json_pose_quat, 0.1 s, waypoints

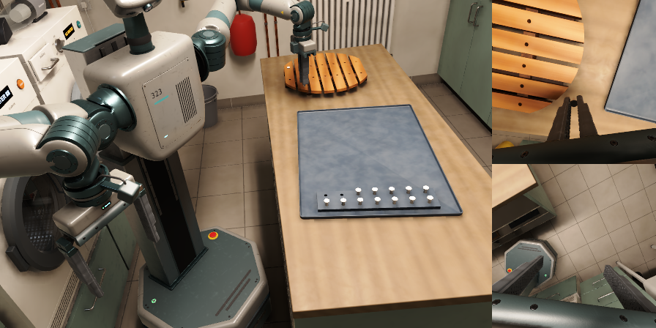R 402 -450 243, 0 0 -100, 0 -100 0, 128. L 223 588 91, 0 0 -100, 79 -62 1, 14. Base. Camera 901 -672 791, -51 62 -60, 82 56 -12
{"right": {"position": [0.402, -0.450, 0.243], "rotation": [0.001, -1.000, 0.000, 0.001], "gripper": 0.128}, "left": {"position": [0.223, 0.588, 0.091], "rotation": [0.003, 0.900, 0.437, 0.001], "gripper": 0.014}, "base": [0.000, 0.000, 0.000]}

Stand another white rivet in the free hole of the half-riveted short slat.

{"right": {"position": [0.402, -0.451, 0.243]}, "left": {"position": [0.132, 0.657, 0.085], "rotation": [0.000, 0.897, 0.441, 0.002], "gripper": 0.000}, "base": [0.000, 0.000, -0.001]}
